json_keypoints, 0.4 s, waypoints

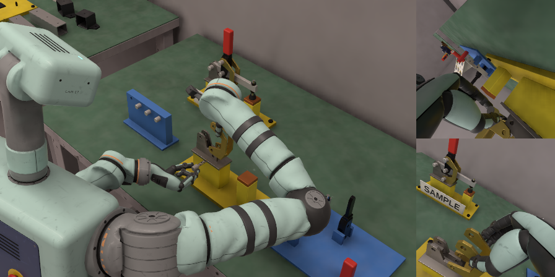R 535 -97 192, 2 33 -94, 96 -26 -7, 21, tips 13 21 104, 19 54 105, 4 55 106. L 458 -56 102, 97 -22 -7, 23 95 21, 3, tips 13 -28 104, 13 -50 105, 6 -38 52. Base. Camera -344 -616 1034, 64 41 -65, 55 -84 1
{"right": {"points": [532.8, -136.8, 304.7, 515.2, -91.3, 193.1, 554.8, -101.9, 190.1], "thumb": [12.7, 20.9, 104.5], "index": [19.1, 54.0, 105.4], "middle": [4.4, 55.3, 105.6]}, "left": {"points": [341.1, -29.6, 110.4, 460.4, -45.6, 104.1, 455.1, -67.1, 99.3], "thumb": [13.5, -28.4, 104.2], "index": [13.2, -49.5, 105.3], "middle": [5.5, -37.8, 52.4]}, "base": [0.0, 0.0, 0.000]}

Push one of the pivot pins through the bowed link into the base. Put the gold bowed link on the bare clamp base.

{"right": {"points": [522.3, -134.9, 291.2, 518.1, -92.6, 178.2, 543.4, -99.3, 177.8], "thumb": [17.9, 58.8, 85.5], "index": [16.3, 28.9, 93.4], "middle": [4.2, 40.5, 99.2]}, "left": {"points": [341.0, -29.8, 110.5, 460.0, -46.8, 104.0, 455.3, -66.3, 99.7], "thumb": [14.8, -40.3, 100.2], "index": [15.0, -37.6, 101.1], "middle": [5.5, -37.8, 52.3]}, "base": [0.0, -0.1, 0.000]}
